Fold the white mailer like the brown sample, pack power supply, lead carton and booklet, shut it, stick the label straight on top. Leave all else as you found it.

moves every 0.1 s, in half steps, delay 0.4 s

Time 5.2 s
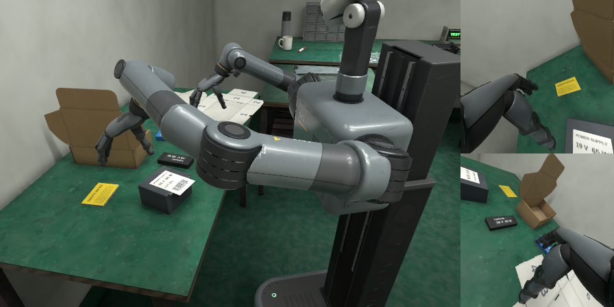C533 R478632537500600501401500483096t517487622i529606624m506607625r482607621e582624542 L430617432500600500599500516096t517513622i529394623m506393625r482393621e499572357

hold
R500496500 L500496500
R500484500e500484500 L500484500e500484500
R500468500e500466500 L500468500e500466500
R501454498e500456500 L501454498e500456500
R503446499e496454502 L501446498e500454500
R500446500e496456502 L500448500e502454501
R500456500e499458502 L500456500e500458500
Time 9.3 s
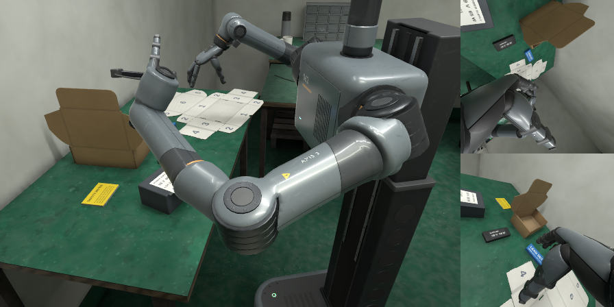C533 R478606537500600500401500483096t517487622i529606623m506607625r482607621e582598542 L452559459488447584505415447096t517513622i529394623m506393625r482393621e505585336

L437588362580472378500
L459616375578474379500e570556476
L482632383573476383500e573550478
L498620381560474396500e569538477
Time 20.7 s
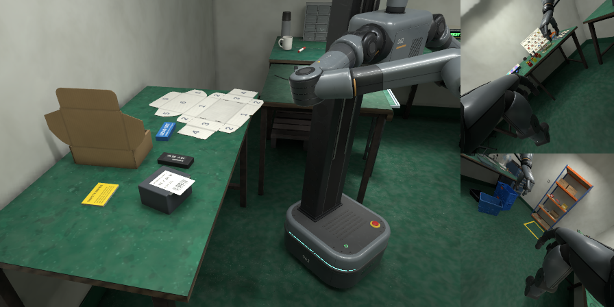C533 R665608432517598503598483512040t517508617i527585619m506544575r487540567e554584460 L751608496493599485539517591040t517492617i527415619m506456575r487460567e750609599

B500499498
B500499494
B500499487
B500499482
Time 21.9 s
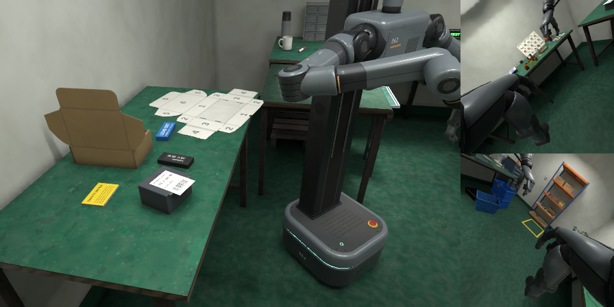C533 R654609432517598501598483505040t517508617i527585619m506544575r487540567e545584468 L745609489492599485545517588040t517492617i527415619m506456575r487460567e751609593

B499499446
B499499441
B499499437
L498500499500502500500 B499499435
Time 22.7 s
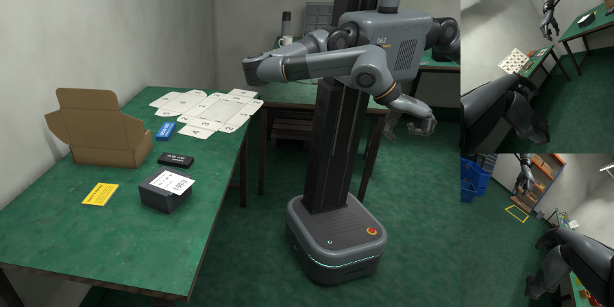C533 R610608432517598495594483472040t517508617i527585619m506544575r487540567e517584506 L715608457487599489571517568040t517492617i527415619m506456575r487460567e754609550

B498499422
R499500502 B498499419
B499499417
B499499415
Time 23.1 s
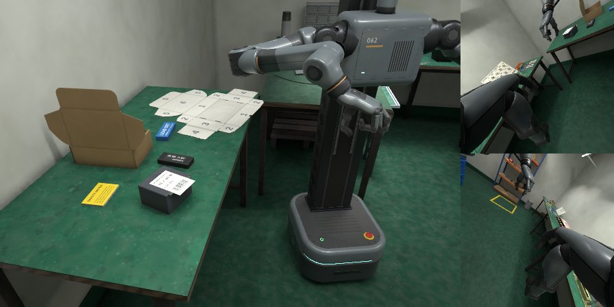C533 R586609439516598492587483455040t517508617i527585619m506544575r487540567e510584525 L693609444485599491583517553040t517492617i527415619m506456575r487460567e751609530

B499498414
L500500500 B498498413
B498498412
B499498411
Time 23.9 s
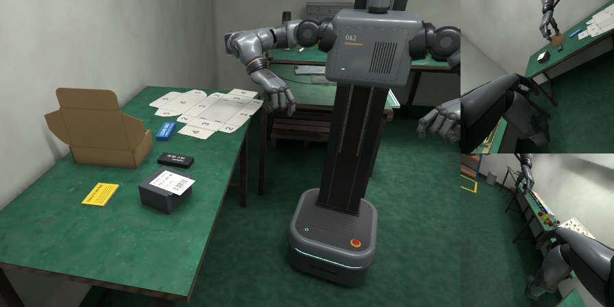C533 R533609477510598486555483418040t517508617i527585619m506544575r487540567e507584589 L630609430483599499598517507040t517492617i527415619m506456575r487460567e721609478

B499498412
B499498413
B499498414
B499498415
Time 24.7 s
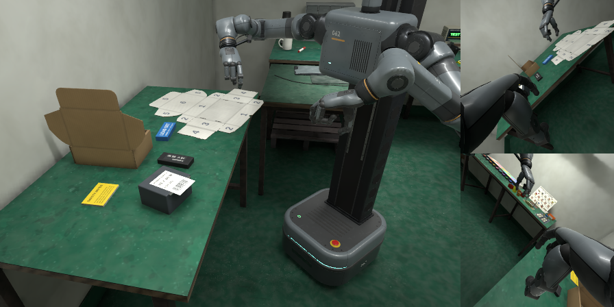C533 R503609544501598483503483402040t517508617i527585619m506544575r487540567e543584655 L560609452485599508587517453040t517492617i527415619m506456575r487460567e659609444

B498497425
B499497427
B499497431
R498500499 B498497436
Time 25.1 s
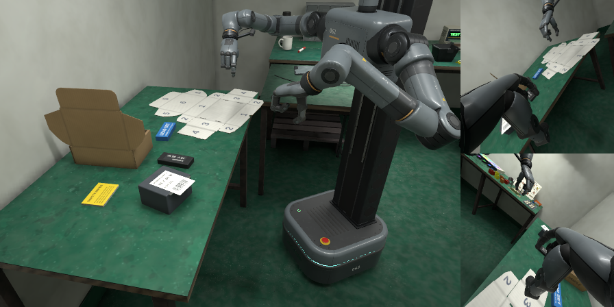C533 R501609572498598483483483403040t517508617i527585619m506544575r487540567e561584670 L538609470488599511575517436040t517492617i527415619m506456575r487460567e637609441

B497497439
B497497441
B498497442
B498497446
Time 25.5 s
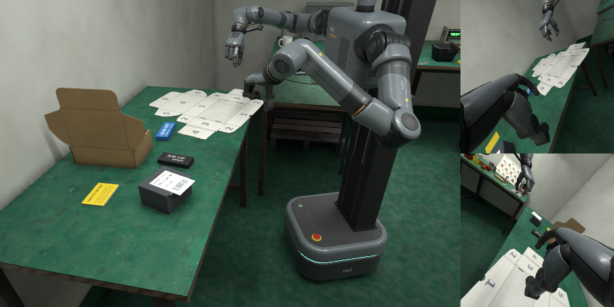C533 R507609600494598484462483409040t517508617i527585619m506544575r487540567e586584683 L520608494490599514559517421040t517492617i527415619m506456575r487460567e610609443

B498497451
L501500498 B498497456
B498497459
B499496463
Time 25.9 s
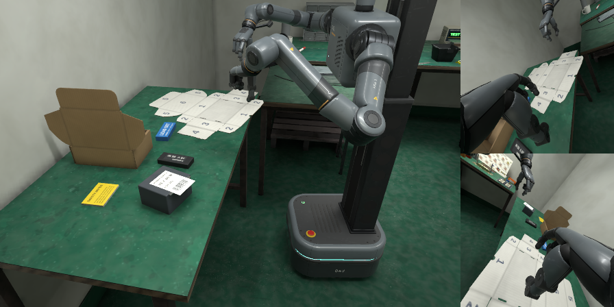C533 R515608622491598485446483417040t517508617i527585619m506544575r487540567e608584690 L509608515493599515544517412040t517492617i527415619m506456575r487460567e590609449

R498500499 B499496468
B499496473
L498500499 B499496478
B500496480
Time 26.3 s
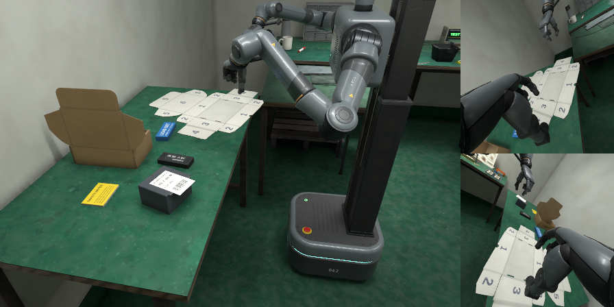C533 R525609638489598487435483426040t517508617i527585619m506544575r487540567e626584692 L504609532495599516532517407040t517492617i527415619m506456575r487460567e575609456

B500496485
R499500497 L501500498500498500500 B499496490
B499496495
hold
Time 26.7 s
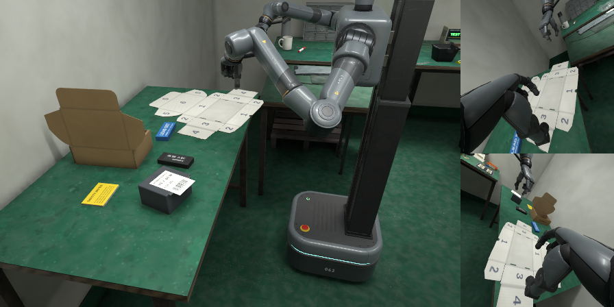C533 R531609647488598488429483432040t517508617i527585619m506544575r487540567e637584692 L502609544497599516524517404040t517492617i527415619m506456575r487460567e566609462

hold
hold
R496544486t500502497i500498497 L487542506500510500500t500498497i500502497 B500500500
R494586471501500498500t500505493i500495493 L476586509498520499500t500495493i500505493
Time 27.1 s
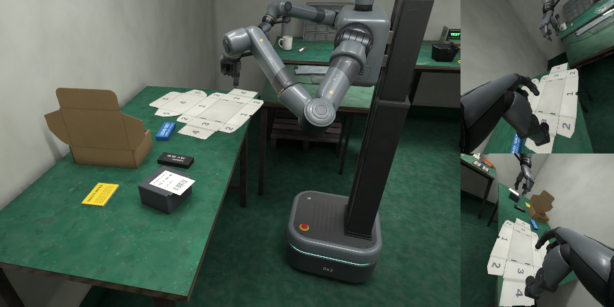C533 R534609650488598488427483434040t517508617i527585619m506544575r487540567e642584692 L502609548497599516521517404040t517492617i527415619m506456575r487460567e563609464

R492606463504498498500i500495493 L470606512497522501500i500505493
R490604462t500504494i500495494 L470602512499522502500t500496494i500504494
R492604463t500502500i500498500 L472602512499522502500t500498500i500502500
R495604465503500499500t501507499i500493499m500500497r500500498 L474602513497522501500t500493499i499507499m500500498r500500498
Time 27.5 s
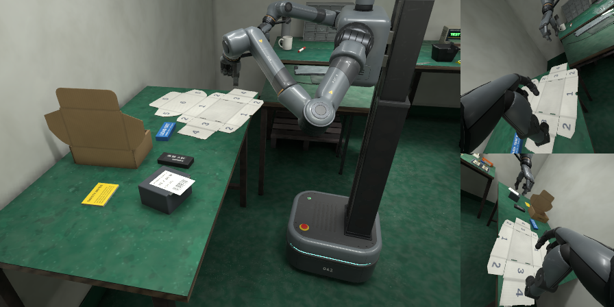C533 R535615648488599488427483434038t517509615i527584617m506544575r487540567e642587691 L500615549498599516516517403038t517491615i527417617m506456575r487460567e563611466

R495604465t500502500i500499500m500500499r500501500 L474602513497522501500t500498500i500501500m500499500r500500499
R493600464503498499500t500505499i500496498m500500498r500500499 L474598513499522502500t501495499i500504498m500500498r500500498
R493584473t499498498i500503498m500500502r500500501 L486582513499514502500t500502498i500497498m500500501r500500501
R494564483i500502499 L500564512i500498499
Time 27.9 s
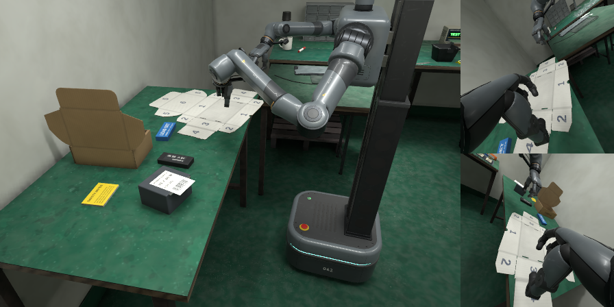C533 R532635641489599489427485433031t517514609i527578611m506544575r487540567e639594689 L495634551500599516502516401031t517486609i527422610m506456575r487460567e561615470

R499552490t500497499 L507552508
R500546493 L506546506
R499536495 L504538505
R498526496 L501528505
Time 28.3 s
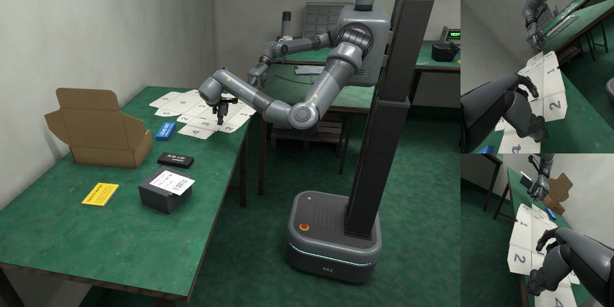C533 R531657634490599491428487432026t517517608i527576609m506544574r487540566e635607684 L490656554502599514487514402026t518483608i527424609m506456574r487460566e558619478

R499514497 L501514503
hold
hold
L500504500
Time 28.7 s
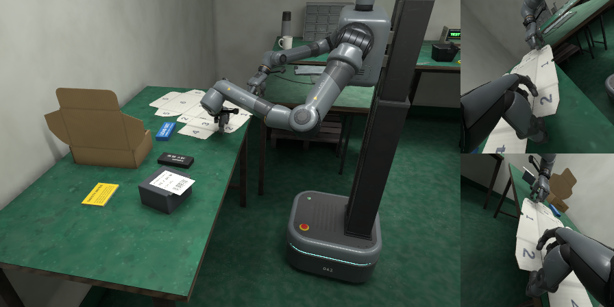C533 R530666632490599491428486432029t517515608i527577609m506544575r487540567e635611682 L491666555502599514487514402029t517485608i527423609m506456575r487460567e559622480

hold
hold
R496500495 L503506506
R492500491 L505506515
R491500488 L508506518
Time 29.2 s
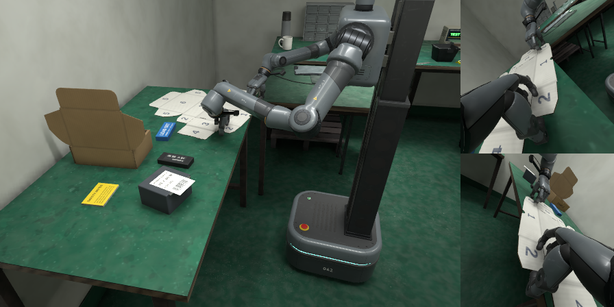C533 R530667632490599491428486432029t517515608i527577609m506544575r487540567e635611682 L491666555501599514487514402029t517485608i527423609m506456575r487460567e559622480

R492496491 L508504514t500501501
R494488490 L506496513
R494478490 L506484513t501499500
R494468487t501503499 L507470516t502497499
R492458482 L510458519
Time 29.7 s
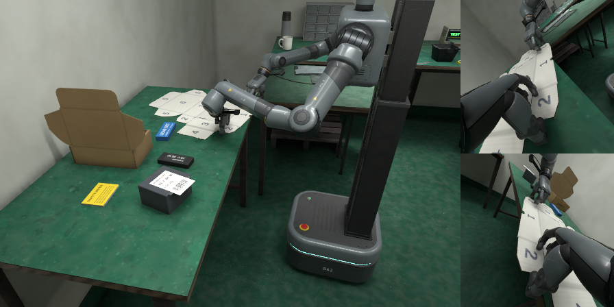C533 R529667631490599491428486432030t517514608i527577609m506544575r487540567e634612681 L491666557501599513487513402030t517486608i527423609m506456575r487460567e559622480

R489454475t502505498 L513454526t503494498
R486456469 L518456533t503493497
R482464464t503505498 L522464543t504493497
R477472459t503504498 L523474548t504493497
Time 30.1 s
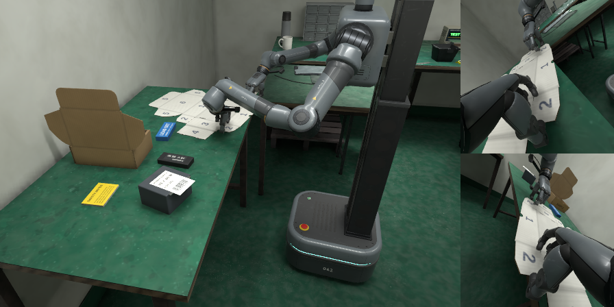C533 R528663630490599492428487432032t516512609i527577609m506544575r487540567e633611682 L492663558501599513487513402033t515489610i527423609m506456575r487460567e559621480

R476484454 L527486553t504495498
R476494454t502501500i500498500 L527498553504500498500t502496499i500502500
R477498456494502506500t500501500i500497499m500500499 L527508548511500497500t500499501i500503499
R480504458489502512500t499503500i500495498m500500497r500500497 L524516542518500497500t499500502i500503500
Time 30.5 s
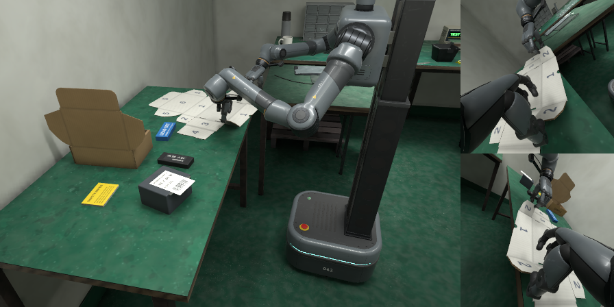C533 R526653625489599492428487432029t516515608i527577609m506544575r487540567e629611682 L494653562500599513487513402030t516486608i527423609m506456575r487460567e557620480

R484512463484500516500t499504500i500496499 L522524534524498495500t498502502i500501500
R486520469482500519500t500506500i500495499m500500497r500500497 L518528529528498495500t499499501i500503499m500500499r500500499
R488530472481500521500t500503500i500498500m500500497r500500497 L516528523530500496500i500503499m500500497r500500497
R493538475481500521500t500502500i500499500m500500497r500500497 L517534522530500496500t500497499i500503499
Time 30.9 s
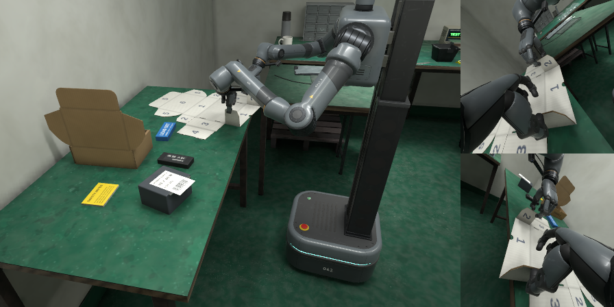C533 R521651615488599490427485433025t518518607i527575609m506544575r487540567e622615678 L499649573501599516487516402021t519478605i527424609m506456575r487460567e556621483

R495544481481500521500t500502500i500499500m500500497r500501498 L513542517527500497500t500497500i500503500m500500497r500500497
R496546486482500519500t500503500i500497500r500501499 L507546511527500497500t500497500i500503500m500500497r500500497
R499536495489500512500t500503500i500496500r500501499 L504536505t500496500i500503500m500500497
R500520500498500503500t500504500i500496500m500500499 L502520501t500496499i500504499m500500497r500499498
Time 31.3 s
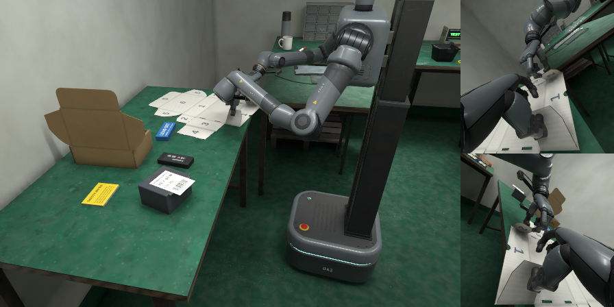C533 R517656607474593476431464437017t518523606i526570607m506544570r487541562e627622672 L504655581505593536488537408019t518477607i526428608m506456573r487459565e565629486

R500494504507500492500t501505499i500496499m500500498r500500499 L497494498491500499500t501495499i500504499m500500497r500499498
R500464512515500483500t501504500m500500498r500500498 L490466494479500500500m500500497r500499498
R502446524520500477500t501505499i500495499m500500498r500501498 L481450482470500504500t501495499i500505499r500499498
R514454536524500475500t500503500i500497500m500501498r500501498 L481456468465502505500t500497500i500503500m500499498r500499497
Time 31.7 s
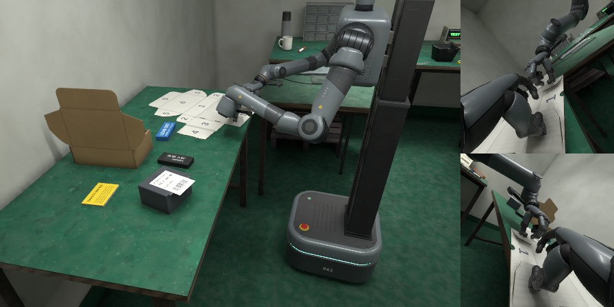C533 R517662604463587467436451441014t517526606i526568607m506544568r487541560e629624671 L505661583506587550489550414015t517475607i526431608m506456570r487459562e569632488

R524478539521494480500t500505499i499495499m500501498 L482476459470508504500t500495499i500505499m500499498
R524496542516488484500t500505499i499495499r500500499 L481496457477512503500t501495499i500505499
R524506542514484485500t501505499i500495499m500500499r500500499 L480508454479516504500t501494499i500505499m500500499
R524506539514484485500t501505499i500496499 L483508458481516505500t499504503i500498503m500501511r500502510
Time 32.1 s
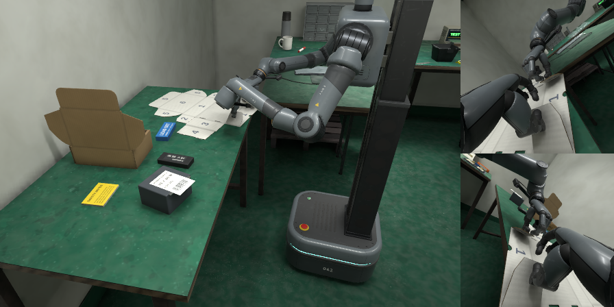C533 R517656608473593476432464436006t518531606i525563607m506544566r487542559e626622673 L503656580505593537488537408007t518469606i526436607m506456566r487458559e564628485

R515504525510490490500t500501501i500500501m500500498r500501498 L490502473487510502500t499503502i500499502m500501510r500502509
Rt499499501i500501502m500500499r500500499 Lt499505502i500497502m500500505r500501506
Rt499498502m500499501r500500501 L499504497m500500503r500500503
Rt500500501i500500501m500499504r500499504 Lt500497501m500500504
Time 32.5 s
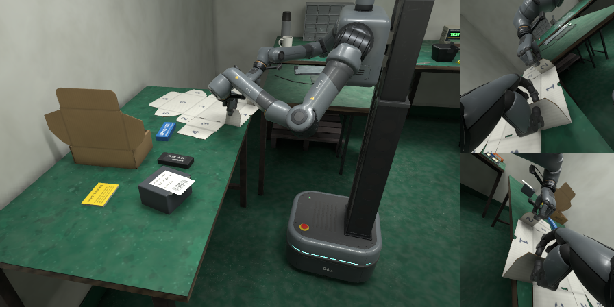C533 R523654617487598487433482428000t518537605i525557606m506545564r486542557e624613680 L499654570503598518480518404000t519463605i525442606m506455564r486457557e557622482

Rt500504499i499496499 Lt500494500m500500504r500500501
Rt500503501i500497501m500500510r500498509 Lt500495500m500499502
Rt500503502i500497502 Lt500496500
Rt500500501i500501500m500500506
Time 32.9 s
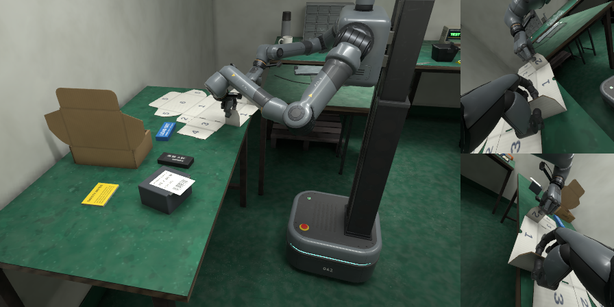C533 R525655620492599492436488424000t518537606i525557607m506544564r486543557e623610682 L498654567503599512475513404004t517468607i525438609m506457572r487460566e555619482

Rt501503497i500497497m500501500r500500499 Lt500498500
Rt501506495i500493495m500500497r500500497 Lt500498500
Rm500500497 Lt500497500
Rt501507497m500500497r500500497 Lt500501500
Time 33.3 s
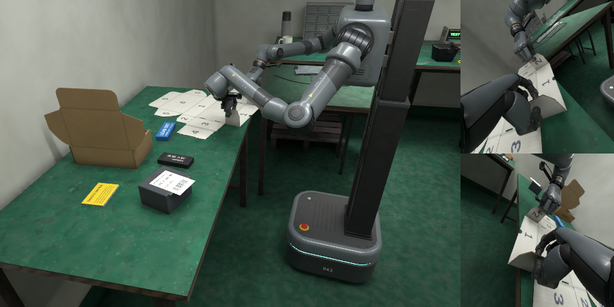C533 R525654620492599491436488424000t518539607i525555609m506544572r487540565e623610682 L498654567503599512475513404000t518462607i525438609m506456573r487460567e555619482

Rm500500497r500500497 Lt500500499i500503499m500500501r500500499
Rm500500497 Lt501497497i500506497m500500498r500500497
Rm500500497r500500497 Lt501493496i499509496m500500497
Lm500500497r500500497
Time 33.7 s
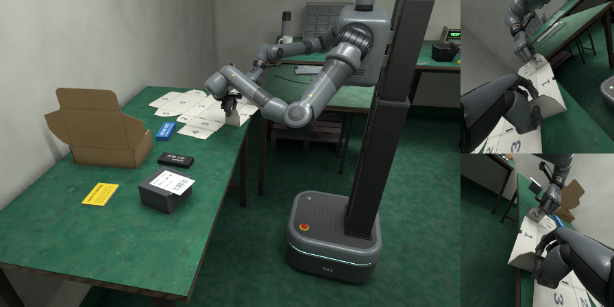C533 R525654620492599492436488424000t518540606i525554607m506544570r487540563e623610682 L498654567503599512475513404000t518460608i525438609m506456573r487460567e555619482

Ri499493497m500500497r500501497 Lt500495498i499506498m500500497r500500497
Lm500500497r500500497
Lt501494498i500506497m500500497r500500497
Rt501508496m500501499r500501499 Lm500500497r500500497
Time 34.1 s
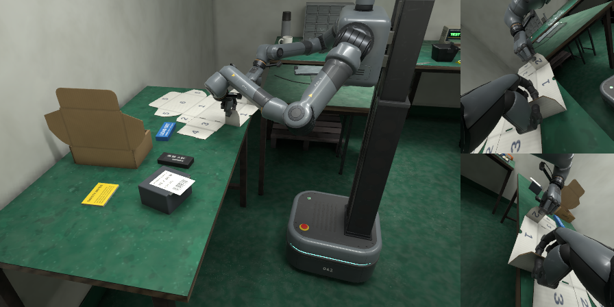C533 R525654620492599492436488424000t518540606i525554607m506544566r487541560e623610682 L498654567503599512475513404000t518457605i525442607m506456570r487460564e555619482

Lm500500497
Lr500499498
R499502502 L502504504
R501502510500494500500 L512504507500494500500m500499499r500499498
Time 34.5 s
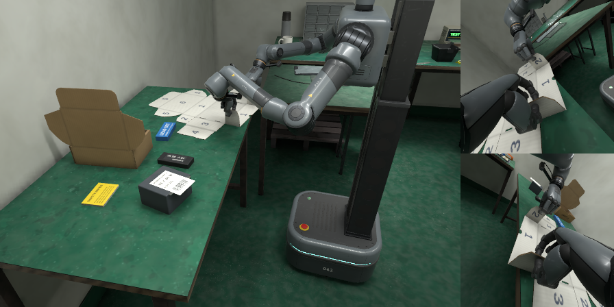C533 R525654620492599492436488424000t518540607i525554608m506544564r487541557e623610682 L498654566503599512475512404000t518457605i525442608m506456567r487459561e555619482

R501504519500488500500 L526504511500488500500
R502502529500482500500 L539504513500482500500
R501502533500480500500 L546504517500478500500
R499502537500478500500 L548504521503478499500
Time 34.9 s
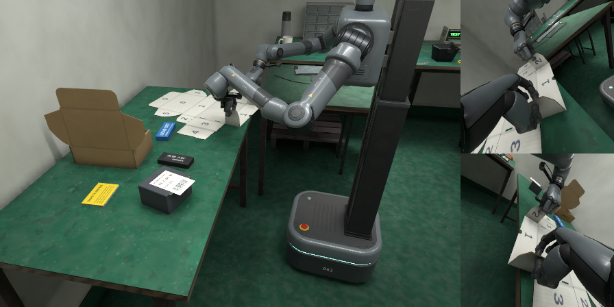C533 R525654620492599492436488424000t518540607i525554608m506545563r486542557e623610682 L498654567503599512475512404000t518457606i525442608m506456564r487459558e555619482

R498502536500478500500 L547504523503478499500
R499502530500480500500 L539502520500482500500
R498500524500484500500t501506498i499494497 L532502516500486500500t502495498i500505498r500499500
Rt501502499i500498499 L519502511503492499500t501498499i500502499
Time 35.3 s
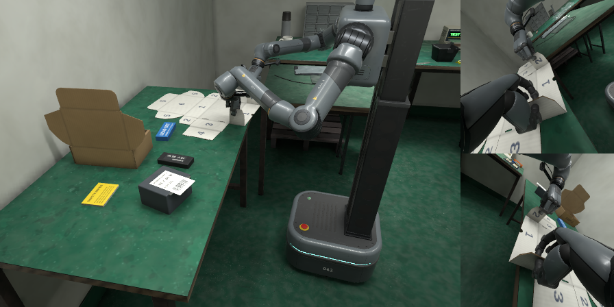C533 R526654625493599490445488417000t517540606i525554608m506545563r486542557e623606684 L505654569501599512487512402000t517457606i525442608m506455564r487458557e560622479

Rt500499500i500501500 L509502505503496499500t500501500i500499500r500501500
R500502500t500498500 Lt500502500i500499500r500501500
Rt500498500i500502500 Lt500502500i500498500
Rt500497500i500503500 Lt500503500i500497500
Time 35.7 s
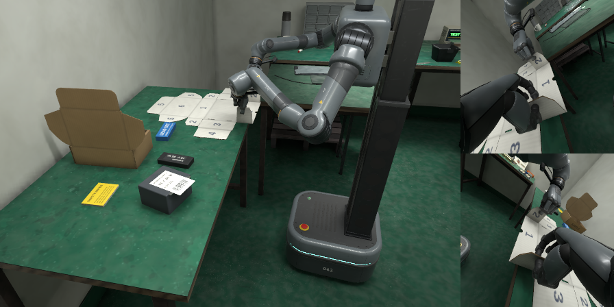C533 R526654631494599489458488410000t517540606i525554608m506545563r486542557e621604685 L513654573499599512500512401000t517457606i525442608m506455564r487458557e567625477

Rt500496500i500504500 Li500498500
Rm500499503r500499503 Li500501500
Rt500497500m500499507r500499505
Rt500498501i500501501m500498507r500499505 Li500502500
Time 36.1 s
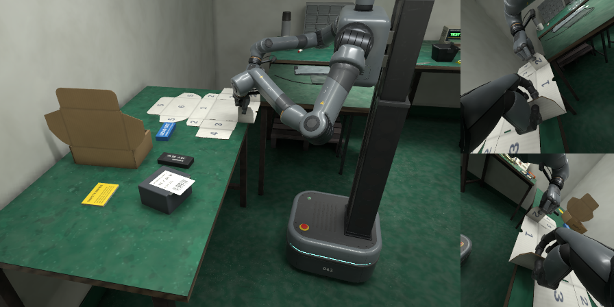C533 R526655632495599489458488410000t517538607i525555608m506545563r486542557e620604685 L514655573500599513502513401000t517459606i525440608m506455564r487458557e568625476

R500494500t500497501i500503501m500500507r500499506 L500496500t500502500i500499500
R500470500t500492501i501508501m500500502r500499505 L500472500t500512502i501493500m500501505r500501504
R495448504t500487500i501513500m500501504 L495448497t500517502i501487501m500500506r500501505
R476452530503504506500t500485500i501515500r500500502 L467452481498496508500t500519502i501485501m500500506r500501505
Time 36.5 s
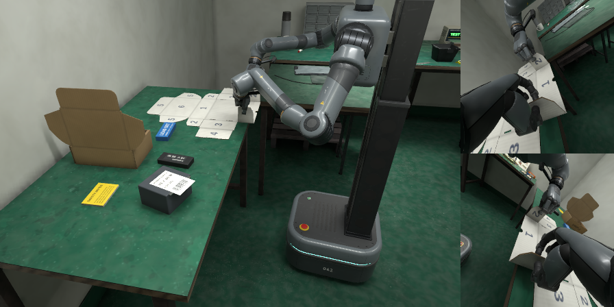C533 R526655632495599489458488410001t517534607i525559608m506544568r487541560e620604685 L514655573500599513502513401000t517461606i525440608m506455564r487458557e568625476

R453470556508508514500 L436470467498492515500t501511500m500500506r500500506
R436488562508510518500t500494500m500500501 L416490470501490519500t500508500m500500505r500500505
R426502556508510518500 L408502479500490521500i500498500m500500504e484498512
R418514545508510518500 L408512491500490521500m500500502
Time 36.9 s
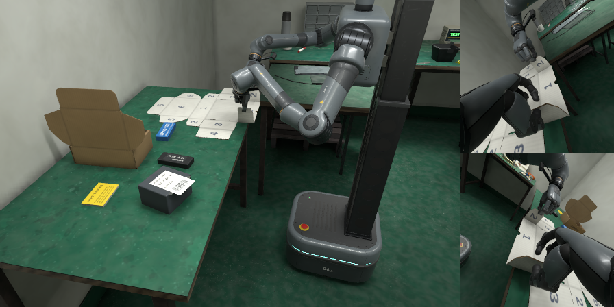C533 R525649632494599489458488410013t517526608i526567609m506544572r487540566e620602686 L513649573499599513502513401010t517471608i526434608m506456567r487459560e566624476

R415520534510510519500 L408520500500490521500
R414524529510510519500 L409526505499490522500
R415526527510510519500 L412528509499490522500
R414528524510510519500 L412528509500490521500
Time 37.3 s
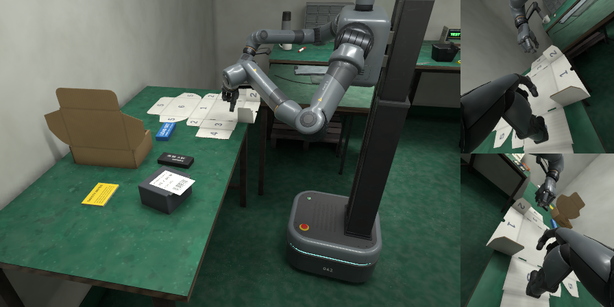C533 R510645646481598496453487412029t517516608i527577609m506544575r487540567e614602684 L494646567484598512508513401028t517484608i527423609m506456574r487460566e562622477

R413528526510510519500 L412528512500490521500
R413530526510510519500 L411528511499490522500
R420528523510508519500 L418528510500492521500
R451516513506506513500 L449518508499494513500
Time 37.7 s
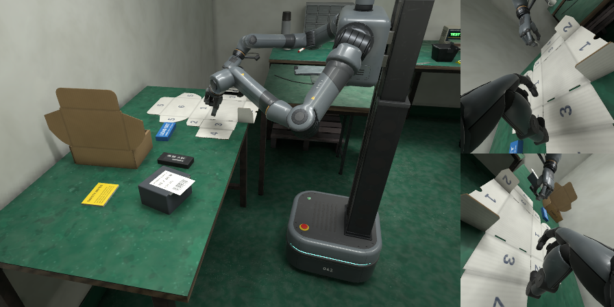C533 R494650652469595503450486415029t517515608i527578609m506544575r487540567e606605680 L476650568471595510512514402029t517485608i527423609m506456575r487460566e557622482

R484506504 L484506504
R500498500
hold
hold
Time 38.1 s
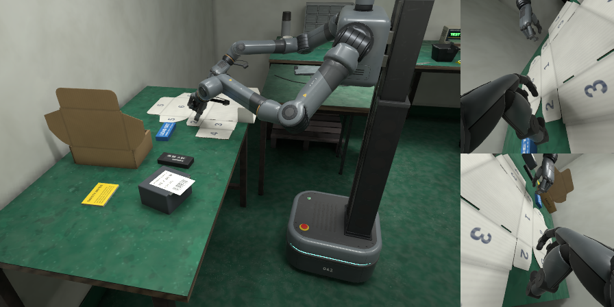C533 R475655658457590511446485417029t517515608i527578609m506544575r487540567e594608672 L457656570457590507517516403029t517485608i527423609m506456575r487460566e551622491

hold
R498502499 L500502500
L500502500
R500500500
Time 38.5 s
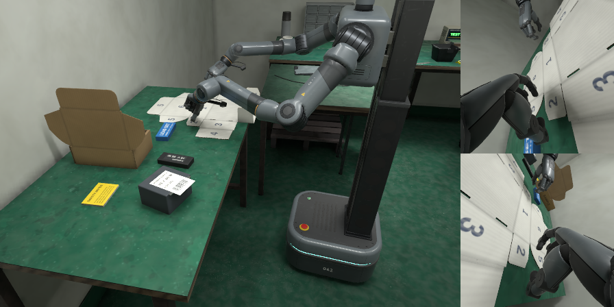C533 R473656658455589513445484418029t517515608i527578609m506544575r487540567e593608671 L455656570455589506518516403029t517485608i527423609m506456575r487460566e551622493

hold
hold
hold
R496510495 L494510494
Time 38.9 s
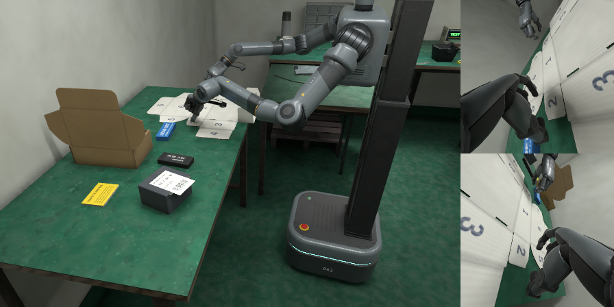C533 R472656658456589513445484418029t517515608i527578609m506544575r487540567e593608671 L454657570455589506518516403029t517485608i527423609m506456575r487460566e551622493

R493524492 L492522491501502503500
R494538490 L493536496
R498542492 L499544502500500500500
R500536493 L501536505
R500524496 L503524506
